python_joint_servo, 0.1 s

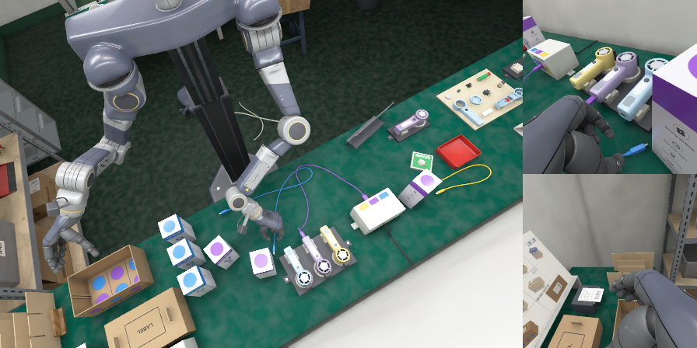R joints 94 38 -61 119 11 -84 90, 427 -519 392, 71 -2 -71, -3 -100 0, 93, tips 15 -7 124, 21 101 125, 3 100 125, -13 101 122, -27 98 106. L joints -6 44 -87 53 8 -82 150, 521 6 58, 34 -16 -93, -43 -90 0, 12, tips 15 -28 124, 15 -66 126, 6 -44 75, -10 -40 66, -22 -39 60. Torso joints 747. Base. Camera 766 -14 1111, -44 7 -90, 39 91 -12
right.servo_j([1.636, 0.668, -1.056, 2.071, 0.196, -1.464, 1.570])
right.gripper.move(0.093)
right.move_thumb(0.015, -0.007, 0.124)
right.move_index(0.021, 0.101, 0.125)
right.move_middle(0.003, 0.100, 0.125)
right.move_ring(-0.013, 0.101, 0.122)
right.move_little(-0.027, 0.098, 0.106)
left.servo_j([-0.107, 0.776, -1.515, 0.929, 0.147, -1.437, 2.625])
left.gripper.move(0.012)
left.move_thumb(0.015, -0.028, 0.124)
left.move_index(0.015, -0.066, 0.126)
left.move_middle(0.006, -0.044, 0.075)
left.move_ring(-0.010, -0.040, 0.066)
left.move_little(-0.022, -0.039, 0.060)
torso.move(0.747)
base.move(0.000, 0.000, 0.000)

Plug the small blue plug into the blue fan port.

right.move_middle(0.004, 0.101, 0.125)
right.move_little(-0.028, 0.101, 0.104)
left.servo_j([-0.183, 0.782, -1.475, 0.804, 0.169, -1.367, 2.627])
left.move_little(-0.021, -0.039, 0.059)
